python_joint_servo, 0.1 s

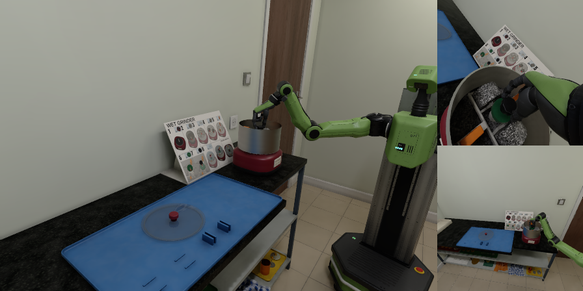R joints 75 40 69 -111 16, 569 -542 227, 0 0 -100, 63 -78 0, 10, tips -5 30 124, 34 64 126, 6 44 70, -10 41 62. Torso joints 518. Base. Camera 1605 287 569, -64 -70 -33, -75 67 3
arm.servo_j([1.312, 0.691, 1.199, -1.941, 0.271])
arm.gripper.move(0.010)
arm.move_thumb(-0.005, 0.030, 0.124)
arm.move_index(0.034, 0.064, 0.126)
arm.move_middle(0.006, 0.044, 0.070)
arm.move_ring(-0.010, 0.041, 0.062)
torso.move(0.518)
base.move(0.000, 0.000, 0.000)

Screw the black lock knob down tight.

arm.servo_j([1.311, 0.692, 1.199, -1.941, 0.271])
arm.gripper.move(0.000)
arm.move_thumb(0.006, 0.043, 0.123)
arm.move_index(0.026, 0.051, 0.122)
arm.move_middle(0.006, 0.044, 0.069)
base.move(0.000, 0.000, -0.001)
